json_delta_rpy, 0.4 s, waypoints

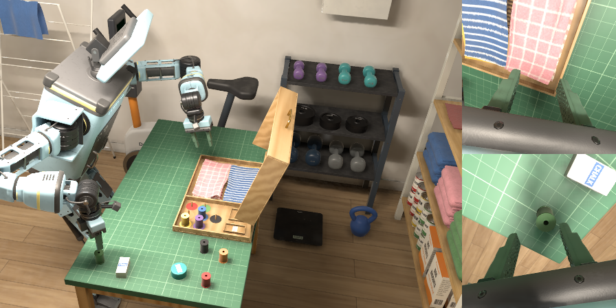R 252 -503 91, 1 1 -100, 71 -71 0, 54. L 500 72 154, 25 1 -97, -97 0 -25, 50. Base. Camera 849 -1573 1280, -11 81 -57, 98 17 4

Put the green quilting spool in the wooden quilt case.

{"right": {"position": {"x": -5.8, "y": -6.2, "z": -2.5}, "rotation": {"roll": 0.4, "pitch": 0.5, "yaw": 0.0}}, "left": {"position": {"x": 0.1, "y": 0.1, "z": 0.9}}, "base": {"forward": 0.1, "left": 0.2, "turn_left": 0.0}}
